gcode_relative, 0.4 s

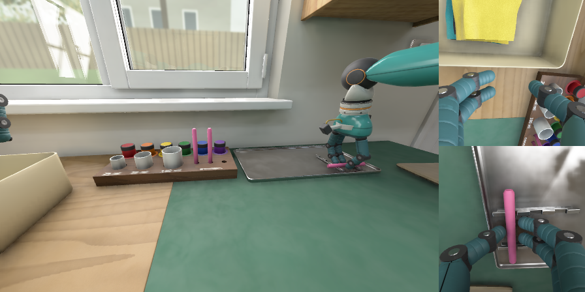R 498 -461 28, -1 -17 -99, 100 -8 0, 15, tips 0 -17 146, 12 16 147, -12 16 147. L 446 264 163, 18 -1 -98, 98 0 18, 42, tips 0 30 145, 12 -29 147, -12 -29 147. Base. Head -12 22. Camera 199 -19 233, 91 -19 -37, -21 -98 0

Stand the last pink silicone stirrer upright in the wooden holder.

T1 G91 G1 X0.0 Y0.0 Z-0.6 A0.0 B0.0 C0.0 S5.9
T1 M100 (thumb) 0.0 5.3 -0.1
T1 M100 (index) 0.0 -4.9 -0.1
T1 M100 (middle) 0.0 -5.9 0.0
T2 G91 G1 X0.0 Y0.0 Z0.0 A0.0 B0.0 C0.0 S41.8
